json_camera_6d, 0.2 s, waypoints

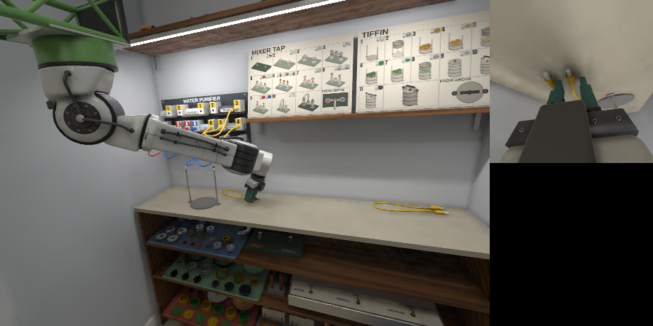R 25 172 1099, -26 83 50, -64 24 -73, 33. Base. Camera 476, -7 -96 -26
{"arm": {"position": [0.025, 0.172, 1.099], "rotation": [0.725, 0.508, -0.465, -0.638, 0.241, -0.731], "gripper": 0.033}, "base": [0.000, 0.000, 0.000]}

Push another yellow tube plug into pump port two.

{"arm": {"position": [0.026, 0.179, 1.101], "rotation": [0.720, 0.509, -0.471, -0.645, 0.241, -0.726], "gripper": 0.033}, "base": [0.000, 0.000, 0.000]}
